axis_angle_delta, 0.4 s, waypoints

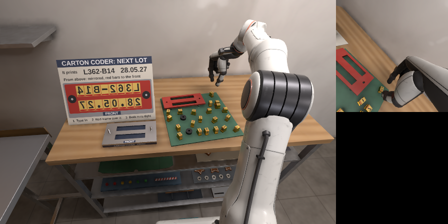R 761 -150 122, -4 -1 -100, 96 29 -4, 17, tips 29 33 177, 30 80 178, 9 62 105, -14 57 94, -31 56 87. Base. Camera 25 150 593, 73 -5 -68, -7 -100 0

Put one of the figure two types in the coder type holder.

position: 1.8 -0.4 -5.2; rotation: 0.02 -0.02 1.00 9.2; gripper: 1.7; index: 0.0 0.0 0.0; middle: 0.0 -0.1 0.0; ring: 0.0 0.0 0.0; little: 0.0 0.0 0.0
base: 0.0 0.0 0.0
